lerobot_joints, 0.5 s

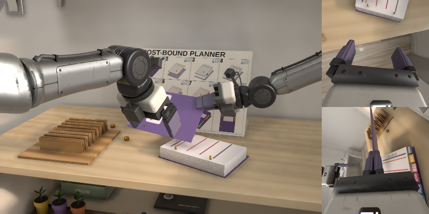R joints -12 52 -54 113 11 12 53, 237 -137 906, 47 84 -25, 51 -50 -70, 2. L joints -44 27 -50 136 -21 -57 4, 60 45 926, 34 -40 -85, -77 -64 0, 94. Torso joints 593. Base. Camera -636 216 1184, 92 -25 -29, -26 -96 -1
{"right_j1.pos": -12.2, "right_j2.pos": 52.3, "right_j3.pos": -53.9, "right_j4.pos": 113.2, "right_j5.pos": 11.4, "right_j6.pos": 12.3, "right_j7.pos": 52.9, "right_grip.pos": 2, "left_j1.pos": -43.9, "left_j2.pos": 26.8, "left_j3.pos": -50.3, "left_j4.pos": 136.1, "left_j5.pos": -21.2, "left_j6.pos": -57.0, "left_j7.pos": 3.8, "left_grip.pos": 100, "t1.pos": 593.0, "forward.pos": 0.0, "left.pos": 0.0, "turn_left.pos": 0.0}

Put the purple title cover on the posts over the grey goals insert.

{"right_j1.pos": -13.8, "right_j2.pos": 55.4, "right_j3.pos": -60.2, "right_j4.pos": 102.1, "right_j5.pos": 15.4, "right_j6.pos": 34.7, "right_j7.pos": 67.4, "right_grip.pos": 0, "left_j1.pos": -44.0, "left_j2.pos": 26.8, "left_j3.pos": -50.3, "left_j4.pos": 135.9, "left_j5.pos": -21.3, "left_j6.pos": -56.9, "left_j7.pos": 3.9, "left_grip.pos": 100, "t1.pos": 594.1, "forward.pos": 0.0, "left.pos": 0.1, "turn_left.pos": 0.0}
